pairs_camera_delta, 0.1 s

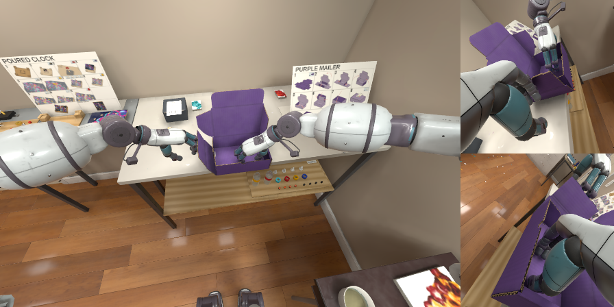R 89 23 784, -5 43 90, -99 9 -10, 45, tips 19 26 153, 27 90 154, 6 91 155. L -181 3 699, 19 50 84, -86 49 -10, 39, tips 22 -32 152, 30 -91 154, 6 -92 154. Base. Head -4 53. Camera 1511, 0 -61 -80

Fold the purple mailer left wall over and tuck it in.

R: position x=+3 y=+10 z=+9 rotation rx=-0.5 ry=+0.7 rz=-1.0 grip=+1 thumb thumb_x=+3 thumb_y=+0 thumb_z=+0 index index_x=+2 index_y=+1 index_z=+0 middle middle_x=+0 middle_y=+0 middle_z=+0 | L: position x=-7 y=-15 z=+19 rotation rx=+1.8 ry=+6.7 rz=+6.3 grip=+13 thumb thumb_x=-1 thumb_y=+10 thumb_z=+2 index index_x=+0 index_y=-3 index_z=+1 middle middle_x=+0 middle_y=-2 middle_z=+1 | base forward=+0 left=+0 turn_left=+0.0
